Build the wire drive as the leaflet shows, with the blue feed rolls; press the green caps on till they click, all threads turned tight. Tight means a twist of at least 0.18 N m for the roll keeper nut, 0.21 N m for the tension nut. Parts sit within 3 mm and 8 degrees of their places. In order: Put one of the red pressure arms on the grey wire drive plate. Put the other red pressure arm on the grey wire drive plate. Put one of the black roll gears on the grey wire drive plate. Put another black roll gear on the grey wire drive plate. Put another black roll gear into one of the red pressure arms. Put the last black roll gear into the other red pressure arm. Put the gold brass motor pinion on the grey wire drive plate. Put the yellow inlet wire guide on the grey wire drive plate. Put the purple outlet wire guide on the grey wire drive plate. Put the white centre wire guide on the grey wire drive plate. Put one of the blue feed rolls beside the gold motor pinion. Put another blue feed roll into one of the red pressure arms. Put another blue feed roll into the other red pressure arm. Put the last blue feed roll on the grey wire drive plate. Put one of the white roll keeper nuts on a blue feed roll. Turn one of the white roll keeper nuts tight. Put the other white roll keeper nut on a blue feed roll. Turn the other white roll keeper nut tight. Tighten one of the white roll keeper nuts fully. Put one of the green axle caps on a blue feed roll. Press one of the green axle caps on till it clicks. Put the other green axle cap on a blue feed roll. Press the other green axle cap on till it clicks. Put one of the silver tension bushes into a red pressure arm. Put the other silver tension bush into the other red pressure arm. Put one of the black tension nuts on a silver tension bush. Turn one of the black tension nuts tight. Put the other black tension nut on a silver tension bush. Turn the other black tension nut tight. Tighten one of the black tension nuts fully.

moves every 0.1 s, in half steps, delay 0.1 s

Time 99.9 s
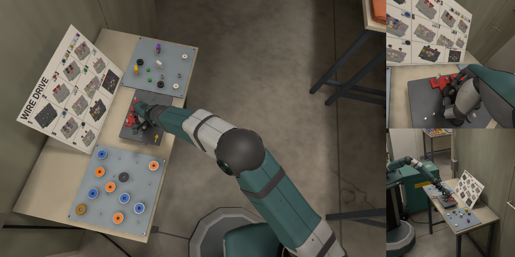C566 R457723353478597490455499589020t517522607i517570608m506545563e531615286

R500510500
R502510499
hold
hold
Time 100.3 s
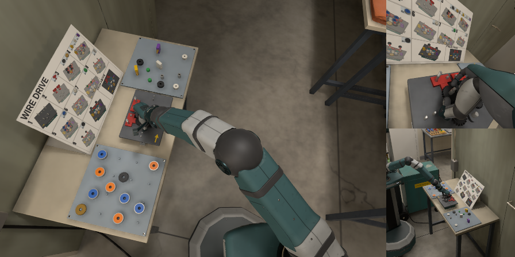C566 R457725353478597490455499590020t517522607i517570608m506545563e530616286

hold
R500500500
Rt500502499i501496498
Rt500501500i500499500
Rt500499500i500501500
Rt499496500i499503500
Rt498495500i499505500
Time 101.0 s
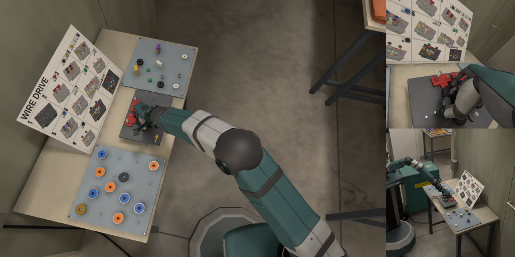C566 R457725353478597490455499590021t517522607i517571608m506545563e530616286

Rt499497500m500499502
Rt500499500m500499506
Rm500498507
Rm500499507
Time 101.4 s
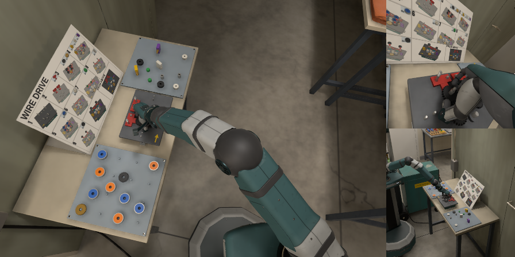C566 R457725353478597490455499589027t516518607i516575608m506544567e530616287

Rm500500506
hold
hold
R499482493t500498500i500503499
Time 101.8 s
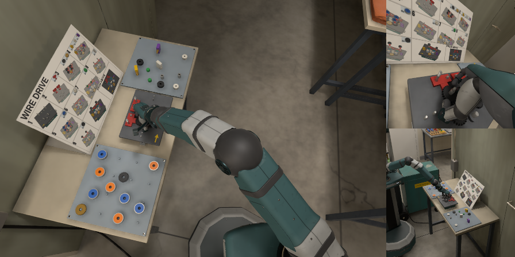C566 R457725353478597490455499590026t516518607i516575608m506543573e530616287

R498466481
R494466457498496501500i500502500
R489476432498494501500
R487488413498492501500
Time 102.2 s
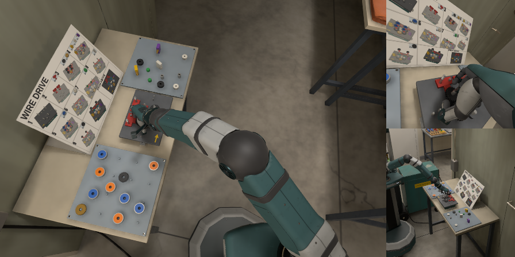C566 R456719346478597489454499589029t516516607i516578607m506543574e531611283

R484498403498490501500
R483508398498488501500
R483514398497488502500
R483520401497488502500
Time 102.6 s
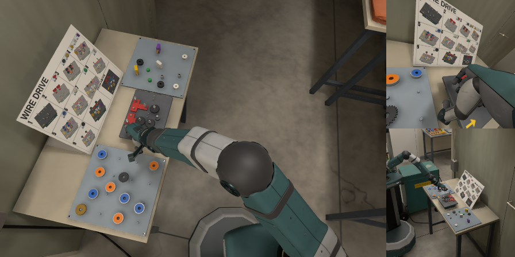C566 R454719328477596487447499585030t516516607i516578608m506543574e529604275

R484524406497488502500
R486528414497490502500
R488530427498490501500
R491532446498492501500
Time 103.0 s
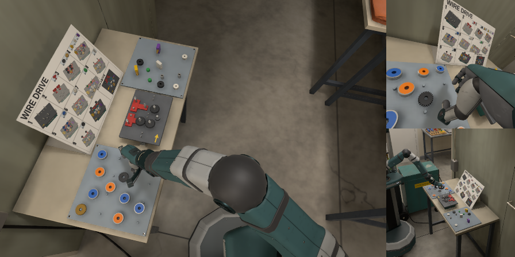C566 R451725306477596483440499580030t516516607i516578608m506543574e525603268

R493530462
R497518480
hold
R499500498500500500500
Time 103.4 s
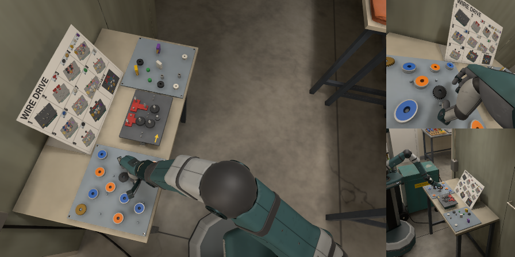C566 R450730299477595482437500578030t516516607i516578608m506543574e522605266

hold
R499502498
R490516497500498500500
R479530496
R476536496500496500500
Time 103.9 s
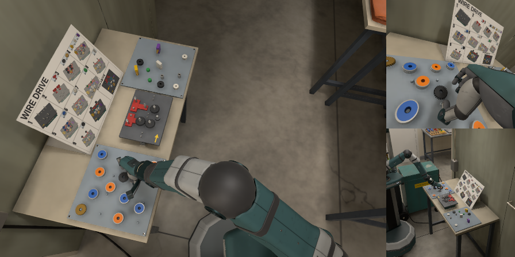C566 R449732299477595482437500578030t516516607i516578608m506543574e521607266

R479532496
R485524497
R489518496
R493510498500498500500
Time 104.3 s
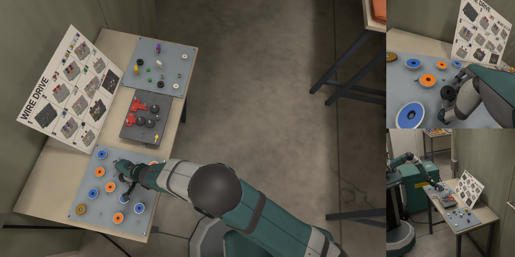C566 R444739298477596481436500576030t516516607i516578608m506543574e517614267

hold
hold
Rt500505500i500495500
hold
